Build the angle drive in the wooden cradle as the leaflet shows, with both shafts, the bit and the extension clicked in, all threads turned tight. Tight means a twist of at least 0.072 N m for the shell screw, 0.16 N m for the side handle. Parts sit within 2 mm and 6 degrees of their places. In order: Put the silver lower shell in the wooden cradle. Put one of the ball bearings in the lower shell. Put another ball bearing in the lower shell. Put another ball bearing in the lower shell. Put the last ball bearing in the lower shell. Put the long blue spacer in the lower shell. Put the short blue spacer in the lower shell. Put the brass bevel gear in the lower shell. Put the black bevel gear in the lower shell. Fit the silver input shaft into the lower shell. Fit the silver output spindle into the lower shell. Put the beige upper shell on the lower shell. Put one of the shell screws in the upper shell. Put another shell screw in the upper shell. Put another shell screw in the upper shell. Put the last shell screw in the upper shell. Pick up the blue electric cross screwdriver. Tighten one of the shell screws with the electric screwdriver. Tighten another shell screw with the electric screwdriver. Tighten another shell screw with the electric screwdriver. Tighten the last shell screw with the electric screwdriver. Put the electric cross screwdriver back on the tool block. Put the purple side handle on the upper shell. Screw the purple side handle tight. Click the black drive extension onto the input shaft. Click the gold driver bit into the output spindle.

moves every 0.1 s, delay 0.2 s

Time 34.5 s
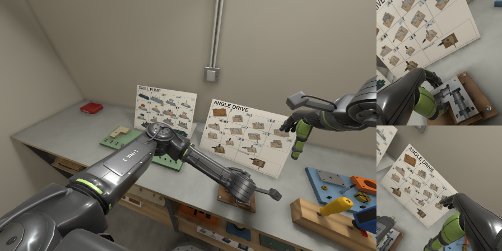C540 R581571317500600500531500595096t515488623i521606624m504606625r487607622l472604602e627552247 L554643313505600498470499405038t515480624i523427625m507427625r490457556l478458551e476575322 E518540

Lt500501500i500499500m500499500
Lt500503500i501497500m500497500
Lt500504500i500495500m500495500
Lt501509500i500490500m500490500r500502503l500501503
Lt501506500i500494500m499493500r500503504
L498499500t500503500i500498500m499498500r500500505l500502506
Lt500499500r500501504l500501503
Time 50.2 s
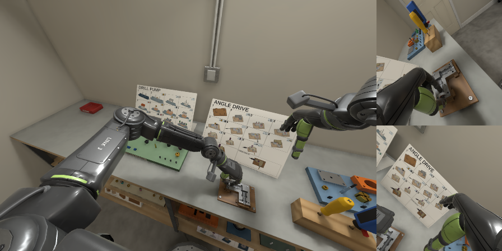C540 R581571316500600500531500595096t515488623i521606624m504606625r487607622l472604602e627551247 L547639315504600498403504524006t515469624i516438625m506456570r490459563l478460557e453564328 E518540

Lm500500502
L499498499m500500502r500500501l501500501
L498493499m500500502
L497488500t500503500i499498500m500500502l500501501
L489485504
L479485507500498500500t500502500
L466486512500492500500i500499500e466484499
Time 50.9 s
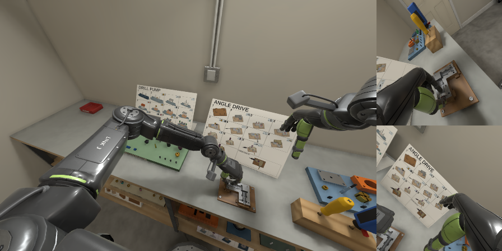C540 R581571316500600500531500595096t515488623i521606624m504606625r487607622l472604602e627551247 L547636316504600498403504524007t515469624i515438625m507457574r490460566l479461560e450562328 E518540

L456489516500486500500e459479497
L449490520501480500500e450483493
L444494520500476501500e445492487
L443492522500472500500
L442495522500469501500
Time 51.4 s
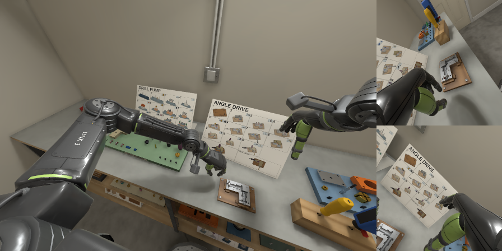C540 R581572316500600500531500595096t515488623i521606624m504606625r487607622l472604602e627552247 L528632323504600499400504505009t515470624i515437625m507457574r490460566l478461560e432555327 E518540

R499499499 L442496522500467501500
L443496522499466501500
L444497522499465501500
L445497521500464501500
L447498520500464501500e474500476
